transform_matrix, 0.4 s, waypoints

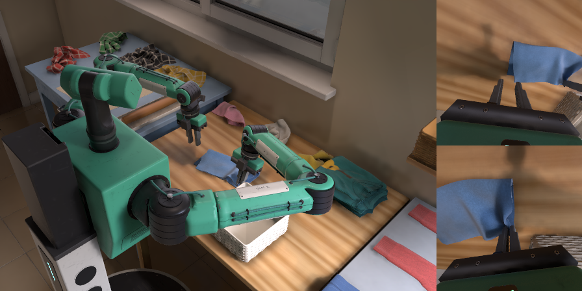R 516 -77 26, -23 8 -97, 12 -99 -11, 4. L 485 147 107, 1 -9 -100, 18 -98 9, 26. Base. Camera -336 -861 1114, 54 57 -62, 73 -69 0
right matrix: 0.966 0.117 -0.229 0.516 0.138 -0.987 0.077 -0.077 -0.217 -0.106 -0.970 0.026; gripper: 0.004
left matrix: 0.983 0.182 0.013 0.485 0.182 -0.979 -0.092 0.147 -0.004 0.093 -0.996 0.107; gripper: 0.026
base: 0.000 0.000 0.000

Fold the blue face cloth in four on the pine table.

right matrix: 0.966 0.118 -0.229 0.516 0.139 -0.987 0.077 -0.077 -0.217 -0.107 -0.970 0.026; gripper: 0.003
left matrix: 0.967 0.256 0.009 0.470 0.256 -0.965 -0.055 0.109 -0.005 0.055 -0.998 0.072
